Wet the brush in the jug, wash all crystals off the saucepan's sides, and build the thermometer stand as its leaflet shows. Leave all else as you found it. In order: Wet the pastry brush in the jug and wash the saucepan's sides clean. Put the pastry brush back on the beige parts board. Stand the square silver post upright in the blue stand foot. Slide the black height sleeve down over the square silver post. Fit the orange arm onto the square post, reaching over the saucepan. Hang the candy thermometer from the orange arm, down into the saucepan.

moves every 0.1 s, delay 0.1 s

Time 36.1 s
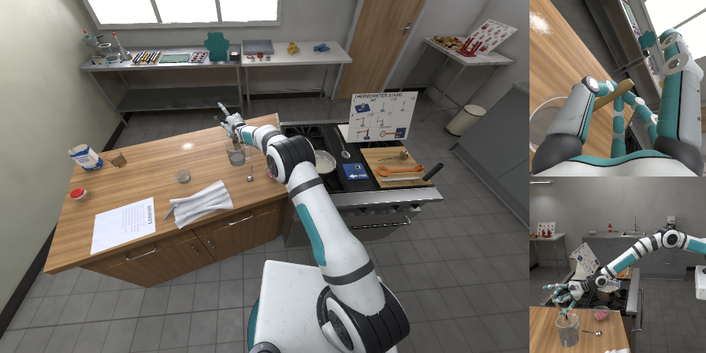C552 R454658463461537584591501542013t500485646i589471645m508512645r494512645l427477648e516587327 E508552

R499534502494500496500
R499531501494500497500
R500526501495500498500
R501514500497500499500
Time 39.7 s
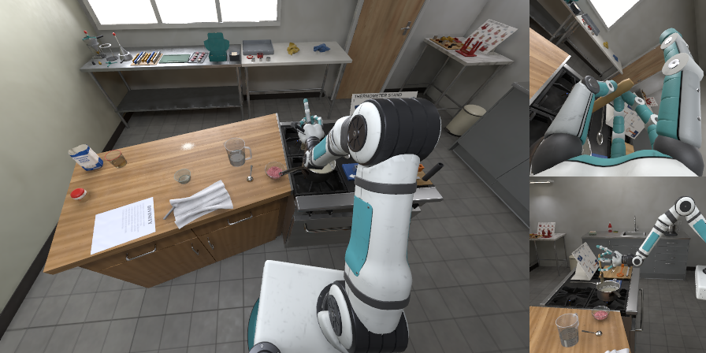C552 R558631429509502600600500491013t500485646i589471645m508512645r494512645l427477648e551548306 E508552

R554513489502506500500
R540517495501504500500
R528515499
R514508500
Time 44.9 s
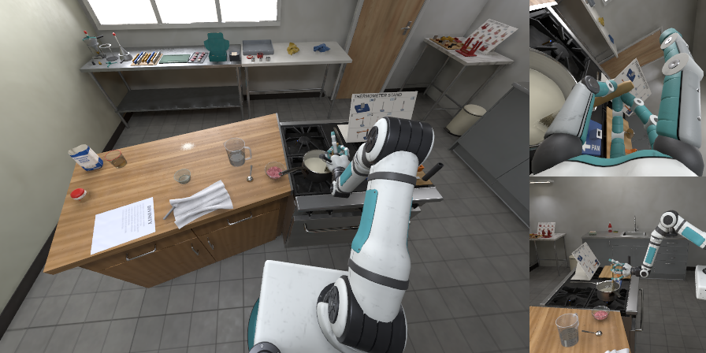C552 R590666423515502599598488485013t500485646i589471645m506513645r492511646l427477648e570570324 E508552

R503499520506500499500
R499499521506500500500
R497500521505500501500
R494499521505500503500
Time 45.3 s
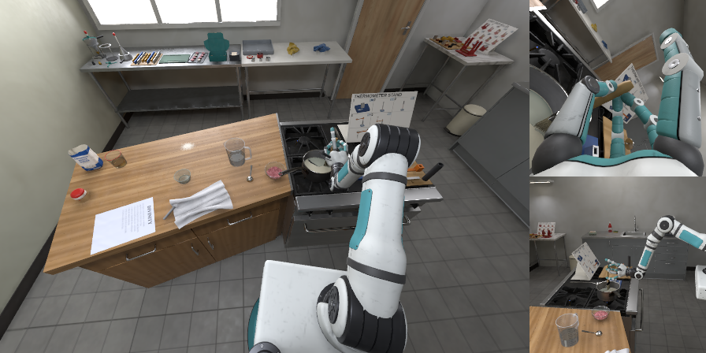C552 R590666433515494599598489484013t500485646i589471645m506513645r492511645l427477648e570578328 E508552

R490499520505499504500
R487499519504499504500
R483499517503500504500
R479498514503500505500
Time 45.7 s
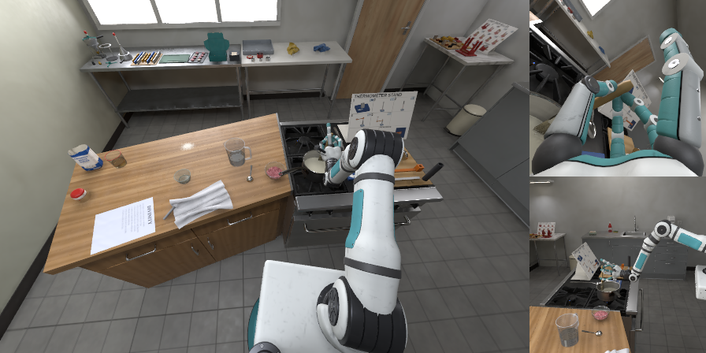C552 R584666442515489598599496485013t500485646i589471645m506512645r492511645l427477648e566583332 E508552

R476498509502500506500
R475499500501500506500
R476499492500499505500
R478498487499499505500
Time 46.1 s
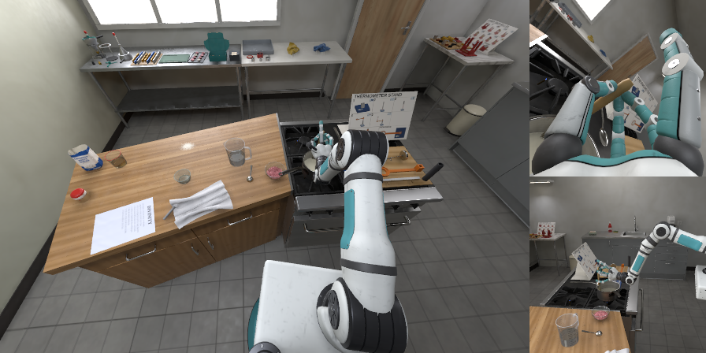C552 R574666443515489598599505485013t500485646i589471645m508512645r494512645l427477648e559583333 E508552

R480498485498500506500
R483499482498500505500
R486499480497499504500
R490499478496500504500
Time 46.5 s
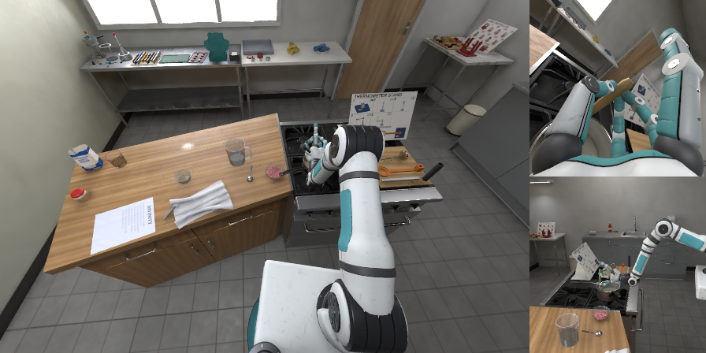C552 R566666436515494599598511485013t500485646i589471645m508511645r494512645l427477648e554577330 E508552

R492498478495500503500
R496498477495499502500
R500498476495499501500
R506498478495500499500
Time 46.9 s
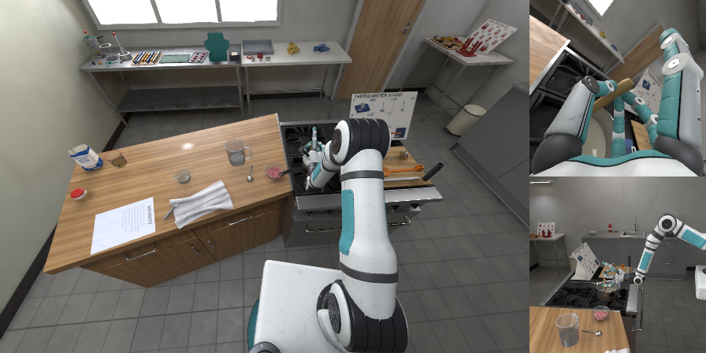C552 R563666426515502599598513485013t500485646i589471645m508511645r494512645l427477648e553569326 E508552

R510498481495500498500
R508498488
hold
hold
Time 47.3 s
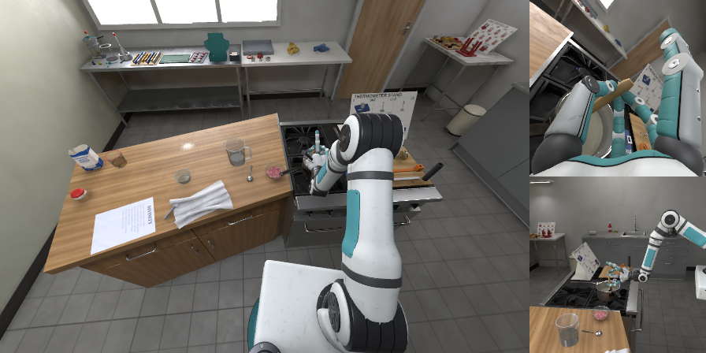C552 R566665421515506599598511485013t500485646i589471645m508512645r494512645l427477648e554566324 E508552

hold
hold
hold
R510495503
